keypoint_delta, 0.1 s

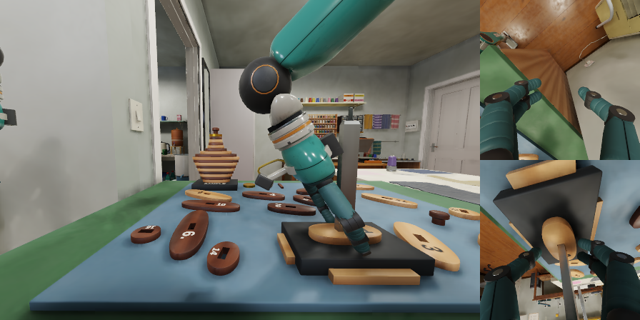R 156 118 230, 52 85 -1, 15 -9 98, 55, tips 0 -37 145, 12 35 147, -12 35 146. L -483 60 300, 0 100 0, -76 0 65, 57, tips 0 37 146, 12 -36 147, -12 -36 147. Base. Head 0 5. Camera 1034, 0 9 100, 100 0 0

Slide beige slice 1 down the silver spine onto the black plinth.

R472481506498501496501499505t500496501i500501500m500501500 L500500500496500503503500497t500500500i500500500m500500500 B500500500 E500501
